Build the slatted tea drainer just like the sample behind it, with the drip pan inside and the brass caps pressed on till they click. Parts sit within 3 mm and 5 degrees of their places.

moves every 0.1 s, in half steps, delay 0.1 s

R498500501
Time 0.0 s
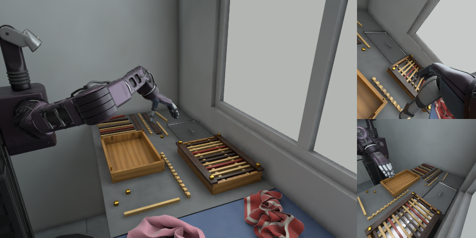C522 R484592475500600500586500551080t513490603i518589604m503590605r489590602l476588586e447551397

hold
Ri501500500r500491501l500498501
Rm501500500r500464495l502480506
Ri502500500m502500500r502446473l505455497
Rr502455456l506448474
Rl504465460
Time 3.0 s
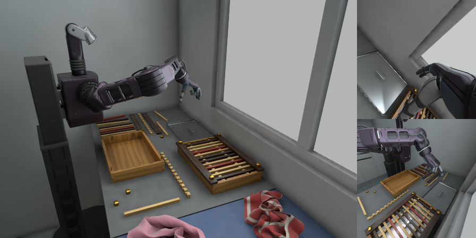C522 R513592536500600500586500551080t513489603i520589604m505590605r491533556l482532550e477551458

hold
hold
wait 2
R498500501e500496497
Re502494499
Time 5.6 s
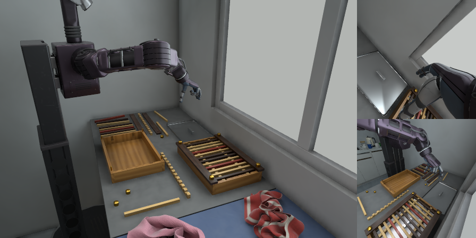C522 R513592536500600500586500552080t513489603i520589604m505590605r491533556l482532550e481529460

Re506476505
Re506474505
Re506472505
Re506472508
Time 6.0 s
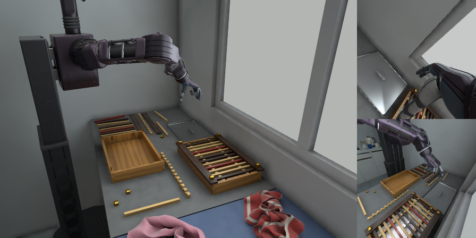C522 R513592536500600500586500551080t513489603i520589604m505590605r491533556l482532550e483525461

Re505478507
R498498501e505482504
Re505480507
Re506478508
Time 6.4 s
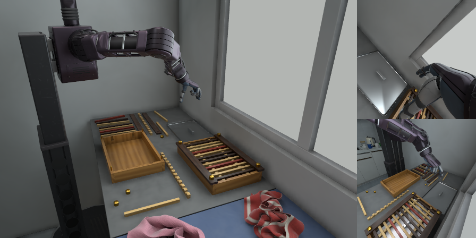C522 R513592536500600500586500551080t513489603i520589604m505590605r491533556l482532550e484520463

Re504482509
Re503484505
hold
R498496501e501490502
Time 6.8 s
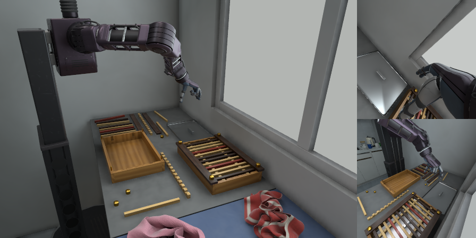C522 R513592536500600500586500551080t513489603i520589604m505590605r491533556l482532550e485516465

Re501492502
hold
hold
hold
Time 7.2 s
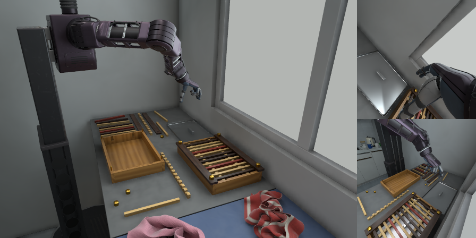C522 R513592536500600500586500551080t513489603i520589604m505590605r491533556l482532550e485515466

hold
R496512501t500505501i500493501m500494500
R496532501t500512501i500485501m500488500
R494558502t500511501m500488500
R496578505500502500500t500513500i500489500m500488500e506544525
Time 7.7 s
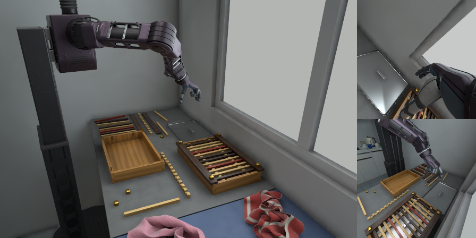C522 R513595536500600500586500551076t513494604i520582606m505584605r491533556l482532550e485516466

R496594512t500512500i500489500m500488500e507554537
R497600520500504500500t500512500i500495500m500488500e505564548
R497594537500506500500t500506500i500495500m500495500e503568559
R498584556500508497500t500504500i500497500m500495500e500566573
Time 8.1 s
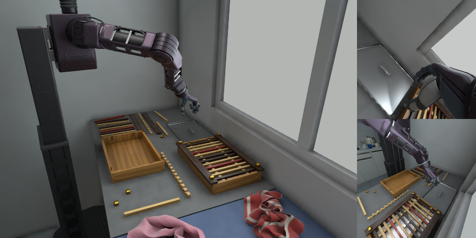C522 R513613538499600500587501550047t513509605i520568606m505569605r491533556l482532550e487527473

R501558578500510497500t500502500m500498500e500552586
R501534592500514500500t501513498i500493499m500492498r500500498l500501498e496540596
R504524595500514500500t500505499i500497499m500497499r500501499l500501500e492532596
R502528587499514498500t500499500i500501500m500501500e484534592
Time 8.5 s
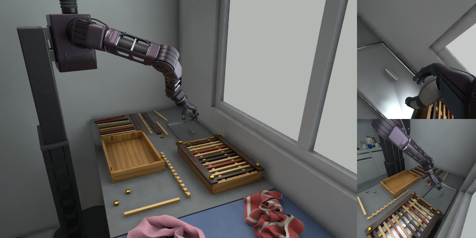C522 R513626552499600500590500544037t513515604i520564605m505564605r491533556l482533550e487538490

R502542565500510497500i500503501e477542578
R500552544502506499500
R500550524l501499500
R500538510
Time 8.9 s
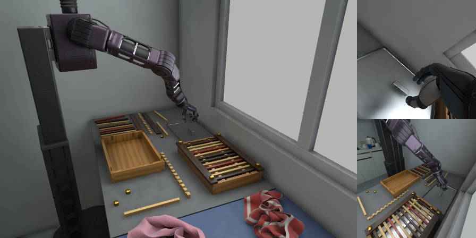C522 R514634566500600500593500537038t513514604i520565606m505565605r491534555l482533550e483546506

R498520501499500498500
R496508501
hold
hold
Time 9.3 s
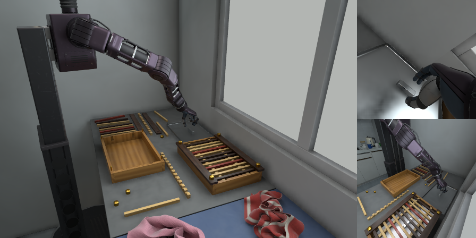C522 R514639567500600500593500537038t513514604i520565606m505565605r492534555l482532550e480550509

hold
hold
hold
R497496500
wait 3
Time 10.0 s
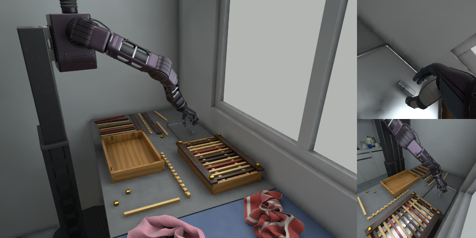C522 R514639567500600500593500537038t513514604i520565606m505565605r492534555l482532550e480550509

R497508507
R498518511
R497526510
R497528507
R498528504
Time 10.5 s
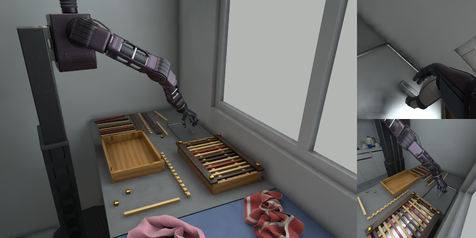C522 R514642568500600500593500537038t513514604i520565606m505565605r492534555l482532550e478552512

R497524502
R497514500
hold
hold
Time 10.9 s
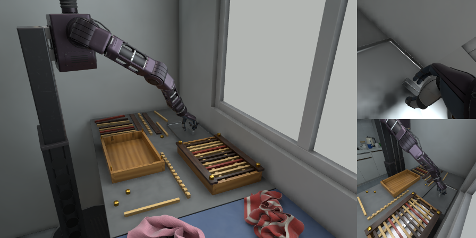C522 R514647569500600500593500537038t513514604i520565606m505565605r492534555l482532550e475556514

hold
Rt500505500i500494499m500495500
hold
Rt500505500i500494500
Rt500504500i500501500m500495500
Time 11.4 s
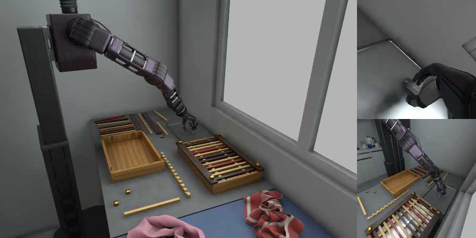C522 R514647568500600500593500537031t513517604i520561605m505561605r492534555l482532550e475556514

Rt500504500i500501500m500495500
Rt500504500m500495500
Rt500504500m500501500
Rt500504500
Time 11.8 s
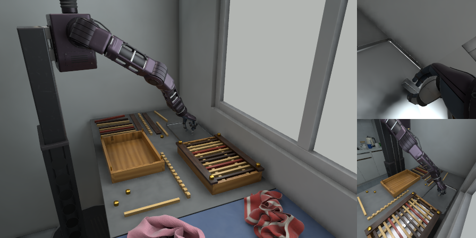C522 R514647569500600500593500537025t513522604i520561605m505557605r492534555l482532550e475556514

Rt500504500
Rt500504500
Rt500504500
Rt499504500
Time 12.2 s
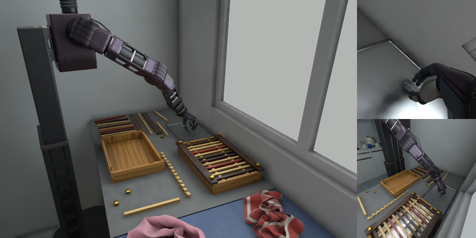C522 R514647568500600500593500537021t513526604i520561605m505560605r492534555l482532550e475556514

Rt499504500
Rt500504500
Rt500504500
Rt500504500
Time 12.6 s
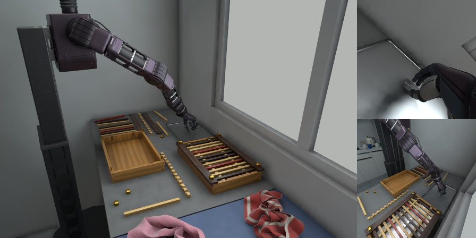C522 R514647568500600500593500537017t513531605i520561605m505560605r492534555l482532550e475556514

Rt500504500
Rt500501500m500499500
Rt501505498i500497500m500497499l500500499
Rt501510496i500495499m500494498r500500497l500500498
Rt502514494i499493499m500493498
Rt501512495m500493498l501500498
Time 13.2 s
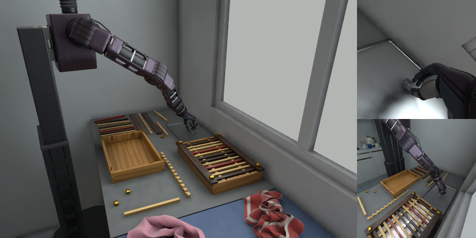C522 R514647568500600500593500537011t513534604i520559605m505558605r492534555l482533549e475556514

Rt501512495i499495499m500492498r500500498l501501498
Rr500500498
Rr500500498l500500498
Ri500495499r500500498l500500498
hold
Rr500501498l501499500
hold
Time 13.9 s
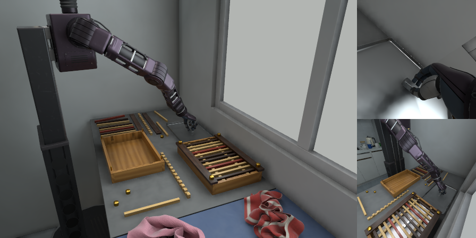C522 R514647568500600500593500537009t513535604i520558605m506557605r492534549l483533545e475556514

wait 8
R498480501
R498458501e527466483
R498428501e542444473
R497408500l500499500e545432466
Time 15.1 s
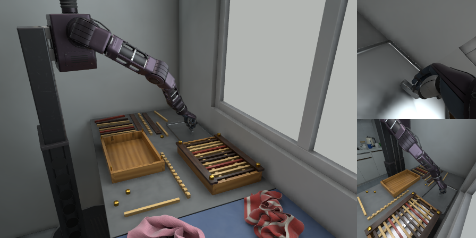C522 R514643569500600500593500537000t514544600i520554604m505552603r492535549l483532545e477554512

R492394496e543424457
R481396487e537426452
R455430463e526452440
R428468440e514478434
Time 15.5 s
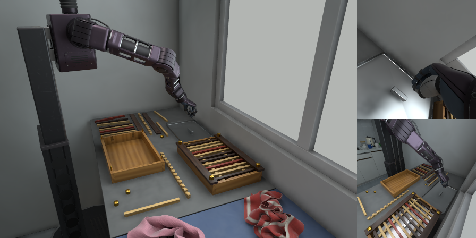C522 R513625567500600500593500537000t514545600i520554604m505551603r492535549l482531545e485540505

R414494426l500501500e504498426
R410500421500498503500e499504430
R410502421e495508430
R409502423e491512435
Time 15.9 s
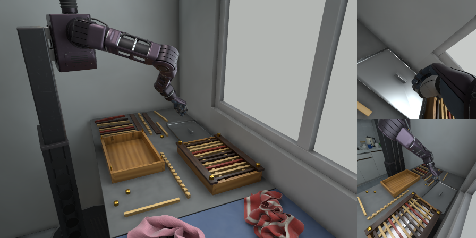C522 R498620554500600500593500538000t514545600i520554604m505551603r492535549l482532545e487537491

R411500426500500500500e488514442
R410500424e485516444
R411500423500498500500e481518442
R414502426e476524441
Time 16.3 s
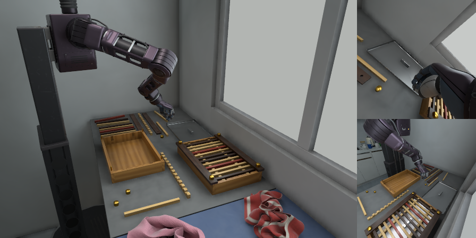C522 R481620539500600500592500538000t514545600i520554604m505551603r492535549l482532545e485540479

R434500444e475526447
R449502465501500502500e459542438
R464502477e432562414
R470502475498500501500e413566405
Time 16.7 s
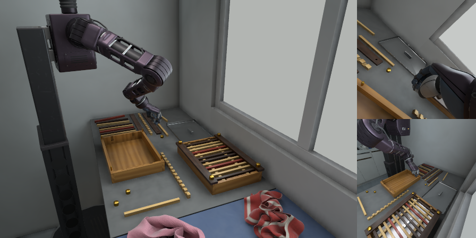C522 R467620528500600501592500539000t514545600i520554604m505551603r492535549l482532545e479546468

R474500470e418550418
R467500467e427534434
R448500454e424520431
R426500437e423506429
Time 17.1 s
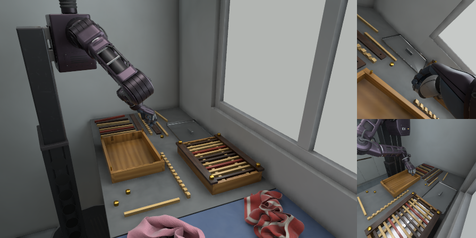C522 R461621522499600500592501539000t514545600i520554604m505551603r492535549l482532545e463557452

R415502425e433490432
R415508428e441484441
R427524439500498500500e443490454
R446538455e447498466
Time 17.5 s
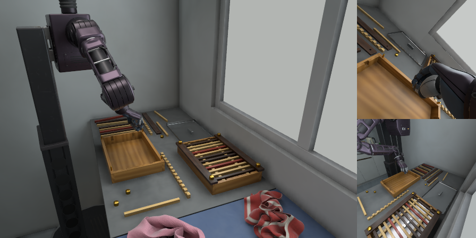C522 R446621509499600500592500539000t514545600i520554604m505551603r492535549l482532545e450556439

R471544476e457508481
R488540494e468512493
R498526501
hold
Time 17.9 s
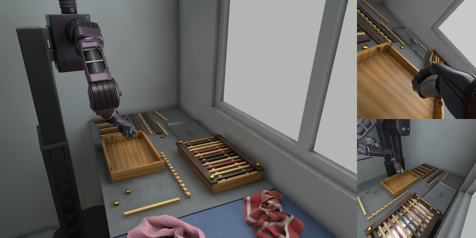C522 R439628503499600501592500540000t514545600i520554604m505551603r492535549l482532545e441557435

hold
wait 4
R501500504
hold
hold
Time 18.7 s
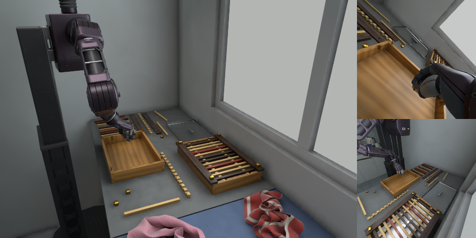C522 R439630503499600500592501540000t514545600i520554604m505551603r492535549l482532545e440558435

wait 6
R509488509t499487503i500503501m500506502r500499506l500501504
R518478519t499469505i500511501m500513502e502498499
R541472537e506506508
R558476555
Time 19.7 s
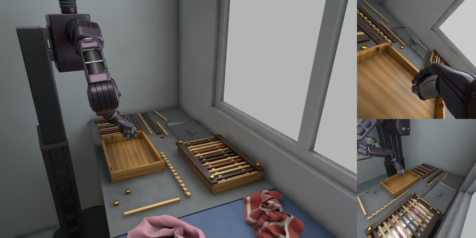C522 R441628504499600500592500540009t513535602i520557605m505556605r492534553l482533548e440558435

R576482569499502498500m500503500r500500501l500500501
R582488574r500500501
R584494578
R584496578e542528559
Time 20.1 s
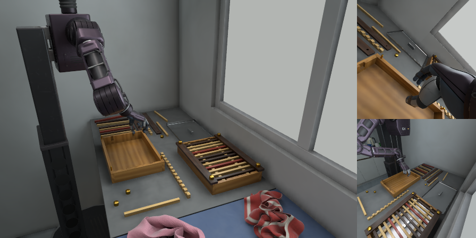C522 R454624516500600500592500539037t513515605i520565605m505564605r492534555l482533550e445563442

R583498576e542526563
R585498575500502500500e541522564
R582498574e534520566
R583498576e534516569
